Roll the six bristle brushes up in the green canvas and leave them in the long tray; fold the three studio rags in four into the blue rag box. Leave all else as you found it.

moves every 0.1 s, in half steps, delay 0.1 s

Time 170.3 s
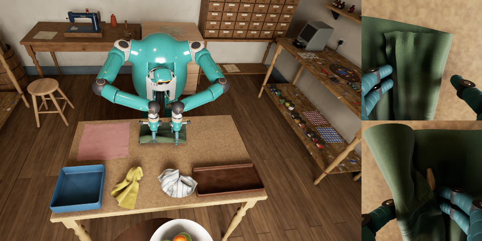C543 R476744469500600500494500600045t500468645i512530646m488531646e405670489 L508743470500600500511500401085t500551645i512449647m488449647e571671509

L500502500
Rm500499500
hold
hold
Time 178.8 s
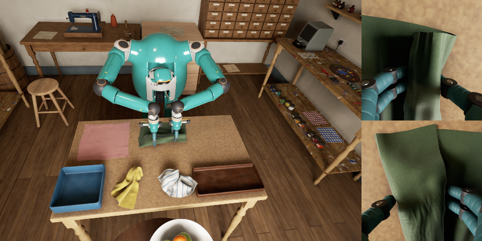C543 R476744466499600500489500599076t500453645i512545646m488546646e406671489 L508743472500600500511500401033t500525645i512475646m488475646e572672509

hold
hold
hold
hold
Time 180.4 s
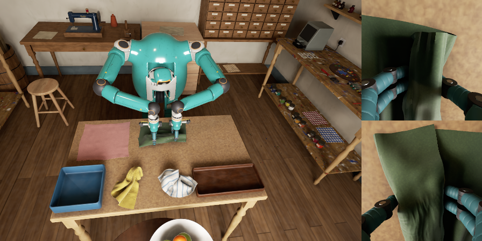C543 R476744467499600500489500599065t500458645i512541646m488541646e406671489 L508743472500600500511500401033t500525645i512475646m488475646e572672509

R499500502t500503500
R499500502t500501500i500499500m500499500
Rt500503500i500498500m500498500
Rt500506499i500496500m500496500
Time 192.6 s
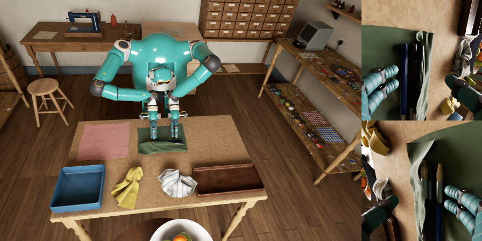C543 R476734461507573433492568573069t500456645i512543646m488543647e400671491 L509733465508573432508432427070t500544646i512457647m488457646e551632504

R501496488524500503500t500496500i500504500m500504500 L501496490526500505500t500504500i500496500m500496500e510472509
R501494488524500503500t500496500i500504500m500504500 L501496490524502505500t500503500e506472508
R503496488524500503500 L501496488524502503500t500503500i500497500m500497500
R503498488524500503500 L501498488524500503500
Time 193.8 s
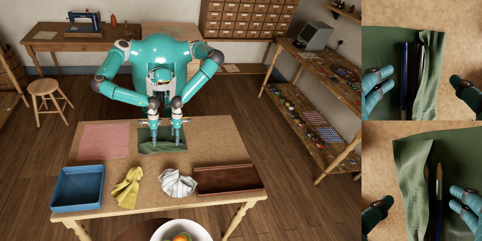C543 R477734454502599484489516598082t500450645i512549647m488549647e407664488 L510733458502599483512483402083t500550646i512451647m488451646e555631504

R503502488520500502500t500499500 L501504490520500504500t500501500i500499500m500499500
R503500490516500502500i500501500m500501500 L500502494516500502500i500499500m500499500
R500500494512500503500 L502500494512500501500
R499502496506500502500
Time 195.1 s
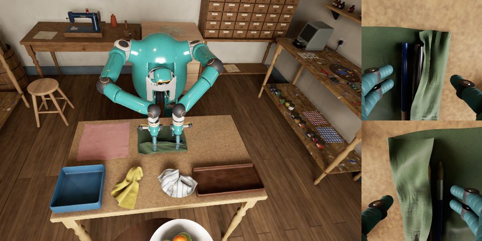C543 R477737452500600500489500599084t500449645i512550647m488550647e412666488 L510736456500600500511500401084t500551646i512450647m488450647e555639503

R500518500 L500518500
R500518500 L500518500
R500518500 L500518500
R500516500 L500518500
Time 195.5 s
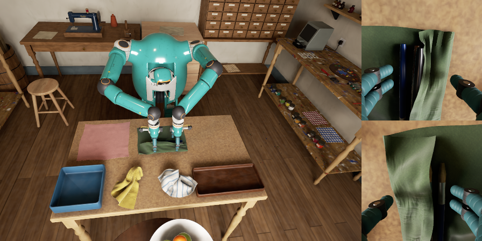C543 R477741452500600500489500599084t500449645i512550647m488550647e413668488 L510740456500600500511500401084t500551646i512450647m488450647e554642502

R500516500 L500518500
R500516500t500501500i500499500 L500516500t500499500i500501500m500501500
R500512500t500505500i500497500m500497500 L500510500t500495500i500503500m500504500
R501504498t500503500e504494501 L501504498t500496500
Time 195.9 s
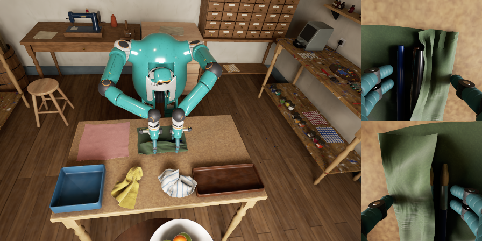C543 R477744452500600500489500599084t500449645i512550647m488550647e413670488 L510744456500600500511500401084t500551646i512450647m488450646e554644501

Ri500498500m500498500 L501500498i500502500m500502500
R501498498t500505500i500496500m500496500 Lt500495500i500504500m500504500
R501502498t500498500i500499500m500499500 L500502500t500502500i500501500m500501500
Rt500502500i500497500m500497500 L501500496t500499500i500503500m500504500
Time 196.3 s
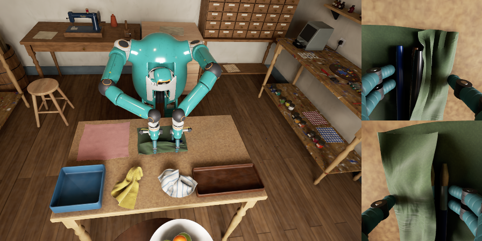C543 R477744452500600500489500599076t500454646i512546646m488547647e414670488 L510744456500600500511500401075t500546646i512454647m488454646e553645502

Ri500497500m500497500 Li500503500m500503500
R499500498t500504500i500495500m500495500 L501500498t500499500i500502500m500502500
Ri500495500m500495500 Lt500495500i500504500m500504500
R501500496t500504500i500495500m500495500 L499500498t500496500i500505500m500505500
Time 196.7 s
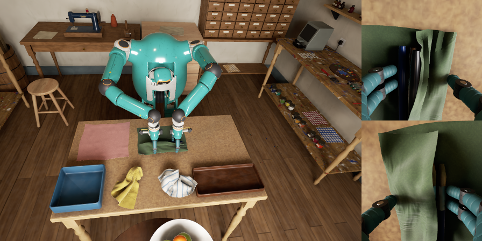C543 R477744451500600500489500599071t500455646i512543646m488543647e414670488 L510744455500600500511500401073t500546646i512456647m488457646e553645502

Rt500505500i500496500m500496500 Lt500496500i500505500
R501500498i500495500m500495500 L501500498t500495500i500505500m500505500
R501500498t500505500 L501500498i500504500m500504500
R501500498t500502500i500498500m500498500 L501500498t500495500i500505500m500505500
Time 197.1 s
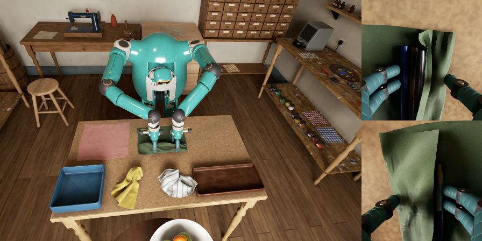C543 R478744451500600500489500599063t500459646i512538647m488539647e414670488 L510744455500600500511500401063t500541646i512461647m488461647e553645502

R501500498t500506499i500496499m500496499 L501500498t500495500i500501500m500500501
R501500496t500506499i500495499m500495499 Li500499500m500499500
L501502496t500495500i500499500
R499502498t500506500i500495500m500495500 Lt500495500
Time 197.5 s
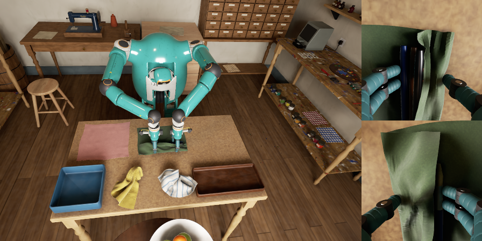C543 R478744450500600500489500599060t500461645i512537646m488538646e415670488 L510743455500600500511500401061t500539646i512461647m488460647e553645502

R499502498 L501502498t500495500
R499502496m500495500 Lt500499500i500501500
Ri500495500 L501502498t500495499i500504500m500504500
R500504500t500505500m500494500 Lt500494499i500506500m500505500
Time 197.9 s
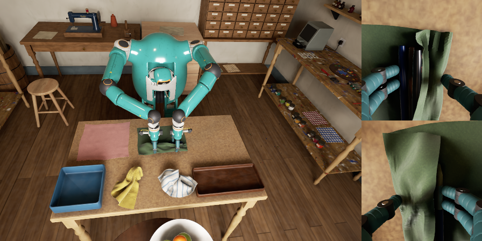C543 R478744450500600500489500599058t500462645i512537646m488538647e415670488 L510743454500600500512500401061t500537646i512459647m488459647e553646501

Rt500505499
Lm500505500
Rt500506499i500495499m500495499 Lt500494499m500505499
Rm500495499
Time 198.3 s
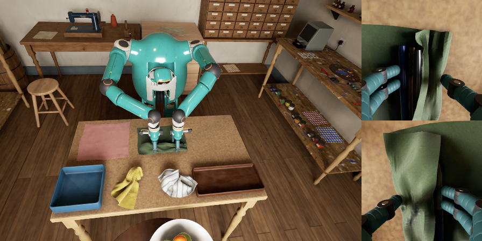C543 R478743450500600499489501599057t500462645i512536647m488536647e415669488 L510743454500600500512500401059t500536646i512460647m488460647e553646501

hold
Rt500505500i500496500m500495500 Lt500494499i500505499m500505500
Ri500496500
hold
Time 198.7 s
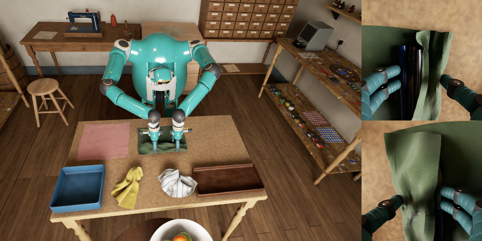C543 R478743450500600500489500599054t500464645i512534646m488535646e415669488 L510743454499600500512500401057t500535645i512461647m488462646e553645501

Rt500505500 Li500505500
hold
Ri500495500 Li500505500
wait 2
L500504500
L500502500
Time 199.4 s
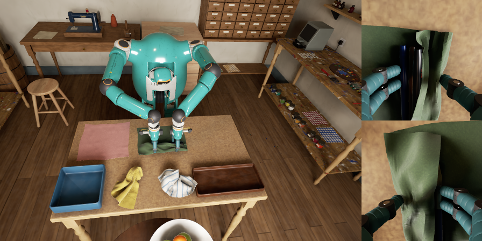C543 R478743450500600500489500599054t500464645i512534646m488535646e415669488 L510743454500600500511500401056t500535645i512461646m488462646e553645501

L500500500t500496500m500504500
L500496500t500500501i500502500m500502500
Rt500505499m500495499 L500494500t500510500i500494500m500494500
L501492498t500512500i500493500m500492500
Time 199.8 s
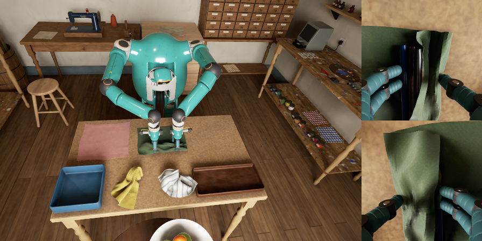C543 R478743450500600499489500599053t500464645i512534646m488535647e415669488 L510742454500600500511500401054t500534645i512463647m488464646e553645502

L501488496i500493500m500493500
Rt500505500m500495500 L502486494t500505500
L503484490
Ri500495500m500495500 L502482486
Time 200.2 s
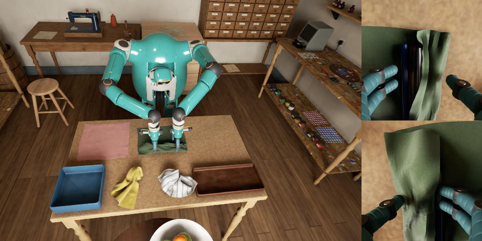C543 R478743450500600499489501599051t500466645i512534646m488534646e415669488 L510740454500600500511500401071t500545645i512457647m488457646e553643502

Rt500504500 L502484484
Rt500504500 L501488484
Ri500495499m500494499 L502492480
L503496474
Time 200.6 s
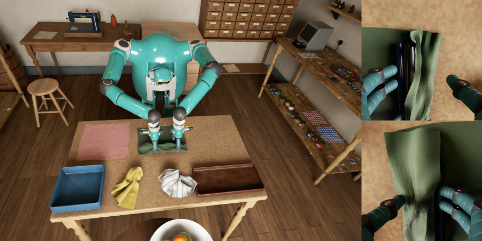C543 R478743450500600499489501599050t500467645i512533647m488534646e415669488 L510736451500600500511500401072t500545645i512456647m488456646e553643502

Rt500504499i500494499 L506498471
L504498470
Rm500495500 L504500472
Rt500504500 L503500476
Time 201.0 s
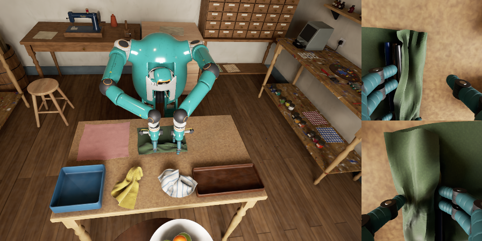C543 R478743450500600499489501599049t500467645i512532646m488533646e415669488 L511735445500600500511500401072t500545645i512456647m488456646e550646501

L502504484
L501508490
L500512494
L501514496
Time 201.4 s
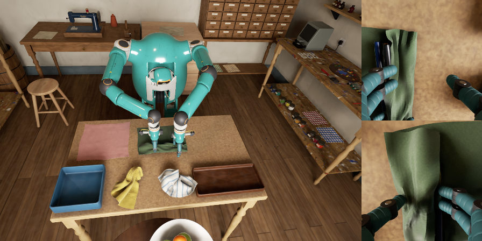C543 R478743450500600500489500599048t500467645i512532646m488533646e415669488 L511736441500600500511500401072t500545645i512456647m488456646e548649500

L501516496
L501514496
L501508498
L501504498
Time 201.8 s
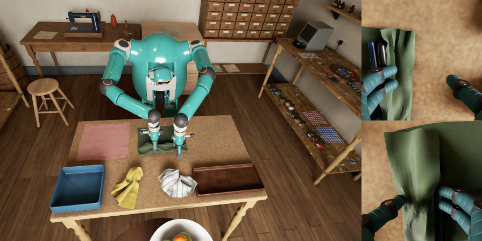C543 R478743450500600500489500599048t500467645i512532646m488533646e415669488 L511738441500600500511500401072t500545645i512456647m488456646e547651500

hold
hold
L500502500
L499504502
L499504502
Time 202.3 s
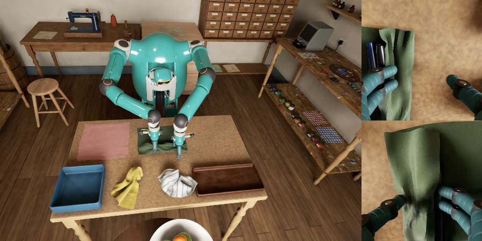C543 R478743450500600500489500599048t500467645i512532646m488533646e415669488 L511739441500600500511500401072t500545645i512456647m488456646e547652500

L499504504
L500502506
L500500508
L499500510
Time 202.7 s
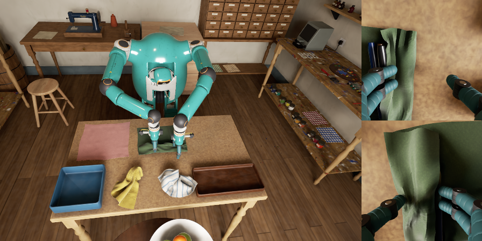C543 R478743450500600500489500599048t500467645i512532646m488533646e415669488 L511739442500600500511500401072t500545645i512456647m488457646e547651500

L499500512
Rt500504500 L497500512
Rm500494500 L497500510m500498500
L497502510
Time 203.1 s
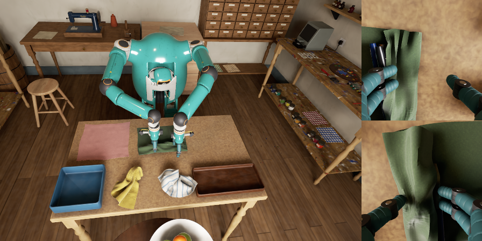C543 R478743450500600499489501599047t500468645i512531646m488533647e415669488 L511739444500600500511500401072t500545645i512456647m488458646e549649501

Rt500504499m500494499 L499504510
Rm500493499 L498504508m500497500
L498506508m500496501
L498506508
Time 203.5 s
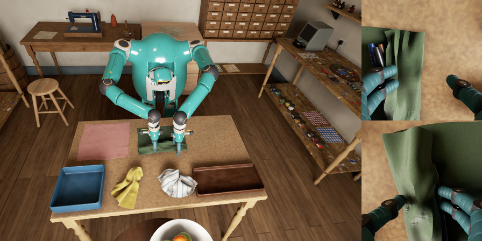C543 R478743450500600499488501599048t500468645i512531646m488534647e415669488 L511739446500600500511500401071t500545645i512456647m488458646e550648501

L499506510m500495501e498490499
L499508510e498490499
Rt500505500i500495500 L499508510m500494500e502496501
L498506508m500499500
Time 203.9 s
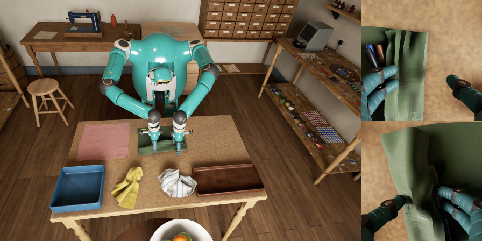C543 R478743450500600500488500599048t500468645i512531646m488535647e415669488 L510741449500600500511500401073t500545645i512456647m488455647e551646501

L498504508
L499506510m500501499
L499508512
L499510510m500498500
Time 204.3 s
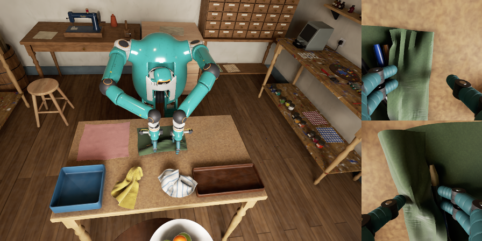C543 R478743450500600499489500599048t500468645i512531647m488535647e415669488 L510741451499600500511500401071t500545645i512456647m488458646e552645501

L499512510m500496501
L499514510m500495501
L499516512m500494501
Ri500495499 L499518510m500493501
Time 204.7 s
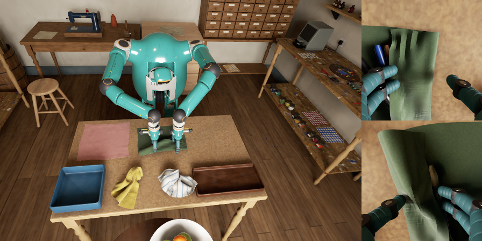C543 R478743450500600500488500599049t500468645i512531647m488536647e415669488 L510741453499600500512500401070t500545645i512457646m488460646e552645502

Rt500506499i500494499m500490499 L500520508m500492501
Rt500507499i500493499m500489499 Li500498501m500490502
Rt500508498m500488498 Li500497501m500489502
Rt500508499 L501520502m500489502
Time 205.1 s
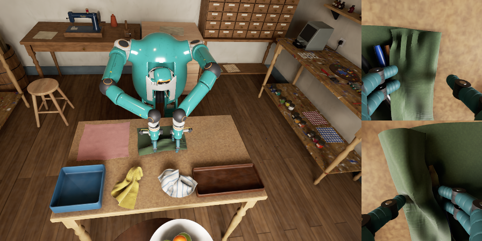C543 R478743451500600500488500599050t500468645i512533647m488537647e415669488 L510742454499600501512501401072t500545645i512456646m488458646e552645502

Rt500507499i500492499m500488498 L502518499m500496500
Rt500504500i500495499m500490499 Li500503501m500497501
Rt500503499i500496499 Li500504501
Li500505501m500499501
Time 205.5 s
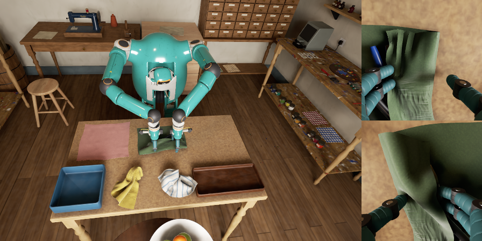C543 R478742451500600501488499599047t500469645i512531646m488536647e415669488 L510742455499600501512502401076t500545645i512452646m488453647e552645502

Li500506501m500500501
Rt500503500 Li500507501
Rm500490499 Li500508501m500501500
hold
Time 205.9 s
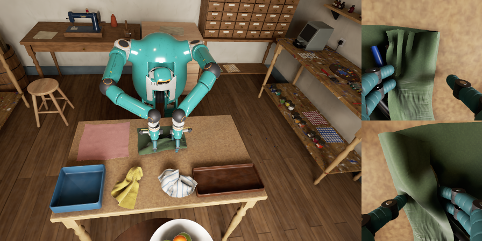C543 R478743451500600501488499599048t500469645i512531646m488536647e415669488 L510742455499600501512502401075t500545645i512452646m488454647e552645501

Li500508501m500501500
L503512497t500501500i500507501m500499500
L502506494
L502500494t500502500i500505501m500496501
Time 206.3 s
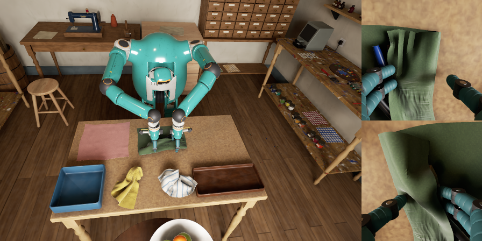C543 R478743451500600500488500599048t500469645i512531646m488536646e415669488 L510742455499600501512501401074t500546645i512454647m488456646e552645502

L502494494t500502500
L502488494t500503500i500502500m500494500
Ri500496500 L501486496i500499500m500495500
L501486498t500504500i500493499m500496499
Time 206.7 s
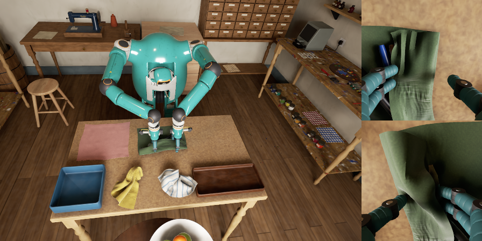C543 R478743450500600500489500599047t500469645i512531646m488535646e415669488 L510740454500600500511500401076t500547645i512457647m488452647e553643502

L500488500i500493499m500498499
L499492502t500505500i500491499m500497499
Rt500503500 L497494503i500494500m500498500
L496496505t500505500i500494500m500496500
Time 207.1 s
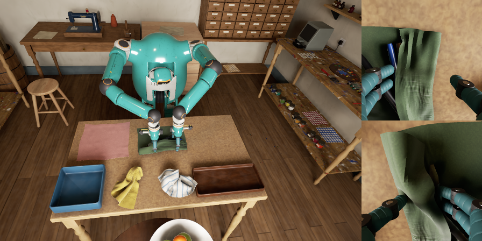C543 R478743450500600500489500599046t500469645i512530646m488534646e415669488 L510737454500600500511500401086t500552645i512449647m488448646e553641502

Ri500496500 L496494507t500504500i500496500
L495496509t500504500i500496500m500496500
L495496509t500504500i500496500m500496500
Rt500504499i500496499 L497498510t500504500i500496500m500495500
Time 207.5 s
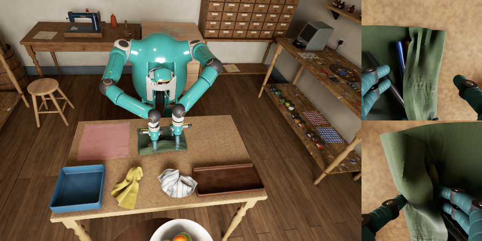C543 R478743450500600499489501599045t500469645i512530646m488533646e415669488 L509735456500600499511499401094t500556646i512445647m488445646e554639503

Rt500499500i500501500m500497500 L497500510t500504500i500496500m500496500
Rt500499501 L497502510t500504500i500495500m500496500
L495502509t500504500m500497500
Rm500496500 L495504511t500505500i500496500m500496500
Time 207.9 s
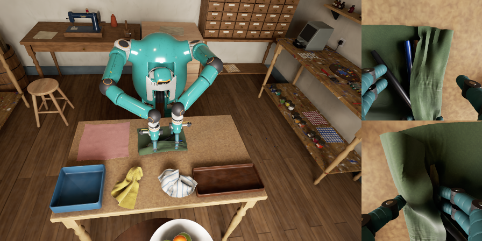C543 R478743450500600499489501599045t500469645i512530646m488532646e415669488 L508735458500600500512500401104t500561646i512440647m488440646e554638503

Rm500495501 L494506513i500497500
Ri500499501 L494508513t500504500i500496500m500496500
Rm500494501 L495508511m500497500
Ri500499500m500494500 L495508511t500503500i500496500m500496500
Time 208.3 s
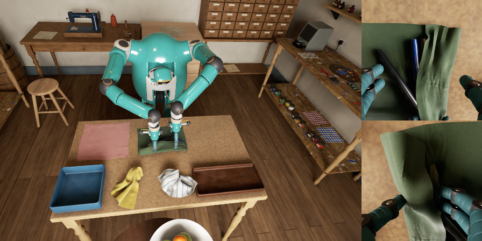C543 R478743450500600499489501599046t500468645i512531647m488533647e415669488 L507736461500600499511499401113t500566646i512436647m488436647e554637503

L495506509
Ri500499500m500493499 L498506506
Rt500501501i500499500
Rm500493499
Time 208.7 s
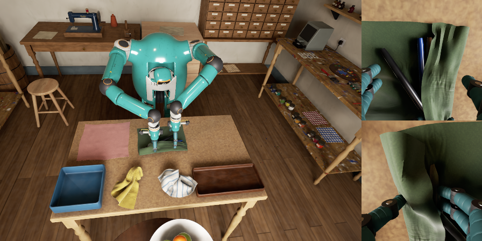C543 R478743450500600499489501599046t500468646i512530647m488532647e415669488 L506737463500600499511500401120t500569645i512432647m488432646e554636503

Rm500493499
hold
Ri500499499m500492498
Rt500502500
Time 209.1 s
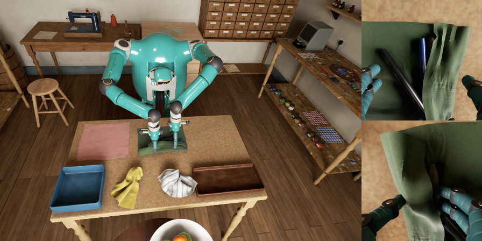C543 R478742450500600499489501599046t500468646i512530647m488532647e415669488 L506737463500600500511500401120t500569645i512432647m488432646e554637503

L499502498
Rm500492499 L499502496
Rm500492499
Ri500500501
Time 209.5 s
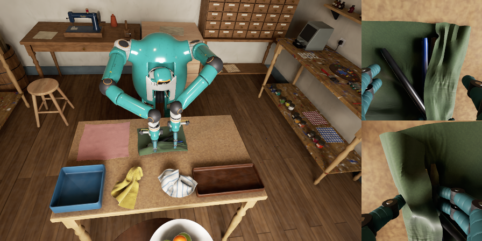C543 R478742450500600499489501599045t500468646i512530646m488531646e415669488 L506737463500600500511500401120t500569645i512432647m488432646e554637503

Rt500502500
Rm500491499
Rt500501499i500501500m500492499
R498512499 L499502502494500498500
R498510499 L500504508487500496500
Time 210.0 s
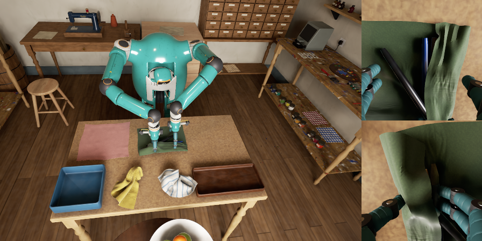C543 R478743450500600499489501599045t500468645i512530647m488531647e415669488 L506737463500600499512499401120t500569645i512432647m488432646e554637503

R498508499t500501500i500501500m500493499 L498506514480500496500
R498506499t500500501i500501500m500494499 L498508516478500498500
R498504499 L496508513482500499500
R498504499m500495499 L497508510486500498500e477476502
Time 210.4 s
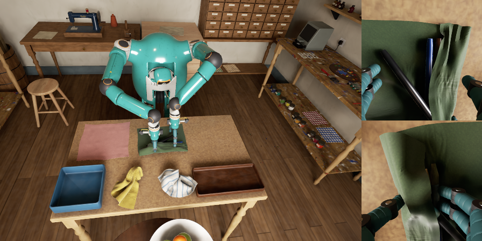C543 R478742450500600499489501599046t500467645i512531647m488530646e415669488 L506738465502599484511484402120t500569645i512432647m488432647e552631504

L498510506492500498500
Rt500501500m500497500 L499510502
Rm500498500 L501506496
Rt500501499m500499500 L502506494t500499500i500501500m500501500
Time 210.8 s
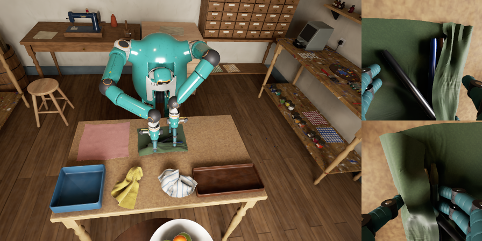C543 R478742450500600500489500599047t500467646i512532647m488529646e415669488 L506740466503598479511479403120t500569645i512432647m488432647e549628504

L500506492
Rm500499500 L501506490t500498500i500502500m500502500
Rm500499500 L502504486502500501500t500496501m500502501
Rm500499500 L504504480504500501500t500499500m500502500
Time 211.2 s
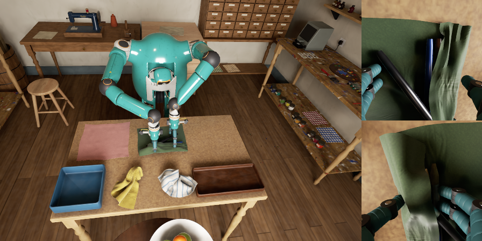C543 R478742450500600500489500599047t500467645i512532647m488530646e415669488 L506741464503598480511480403116t500567646i512434647m488434647e549630504

Rm500500499 L505504476504500501500t500498500i500501500
Rt500500501m500501500 L505504476504500501500t500500499
L502502478504500501500t500499500i500502500m500501500
L504504480504500501500i500501500m500501500
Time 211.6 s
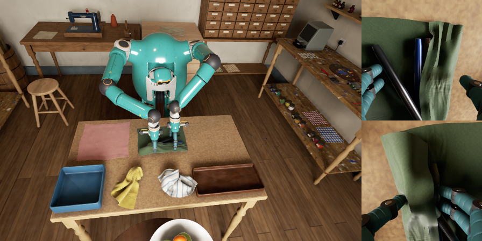C543 R478742450500600500489500599047t500467645i512532647m488531646e415669488 L507741459502598483511482402114t500565645i512434647m488436647e550633503

L502504484506500502500t500499501m500502500
Rt500499500 L502504486506500500500t500495501i500503501m500505501
Rm500500501 L502506486506500500500t500498500i500500499m500499500
L500506485506500500500t500497500i500502500m500502500
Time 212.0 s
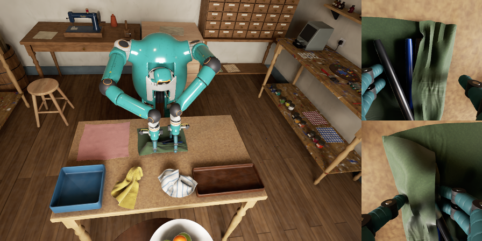C543 R478742450500600499489501599048t500467646i512532647m488531646e415669488 L507742456502599487511487402109t500563646i512436647m488438647e551637502

L501506488508500502500t500501499i500500499m500500499
L503506488508500502500t500501500m500500499
Rm500500499 L503506490508500502500t500497501i500504501m500503501
L500504492506500500500t500496500i500505500m500504500
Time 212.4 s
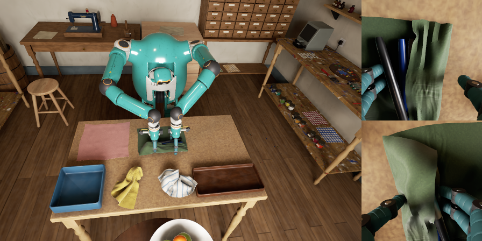C543 R478742450500600499489501599048t500467646i512532647m488532647e415669488 L508743454500600493511493401108t500563646i512437646m488438646e551642501

L500504492506500500500i500505500
L500504494t500498499i500504500
L501502496502500501500t500499500i500501500m500501500
L501500498t500502500i500501500
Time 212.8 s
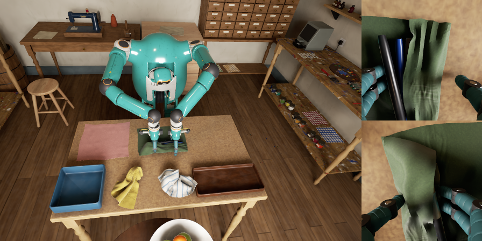C543 R478743450500600499489501599049t500467645i512532647m488532646e415669488 L508743452500600496511496401099t500558646i512442647m488443647e550645501

Lt500501500i500502500m500502500
Lt500496500i500505500m500505500
Rt500501500 Lt500498500i500501500m500501500
Li500499500m500499500
